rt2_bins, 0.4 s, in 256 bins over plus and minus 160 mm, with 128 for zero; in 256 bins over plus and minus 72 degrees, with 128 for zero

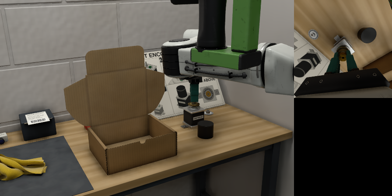R 915 -256 116, 0 0 -100, -76 65 0, 24. Base. Camera 115 570 489, 76 -57 -31, -61 -79 -4

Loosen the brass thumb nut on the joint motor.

0 128 128 128 128 128 213 215 128 128 128
